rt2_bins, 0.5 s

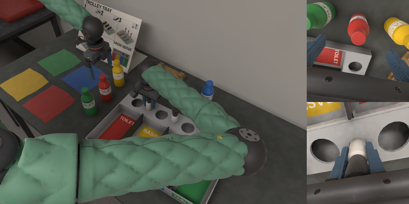R 688 -107 76, 0 0 -100, -10 100 0, 29. L 637 129 199, 0 -1 -100, 100 9 0, 110. Base. Camera 121 -577 922, 52 41 -75, 62 -79 0

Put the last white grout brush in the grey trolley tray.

0 128 128 123 128 128 128 255 128 128 128 128 128 128 0 128 128 128
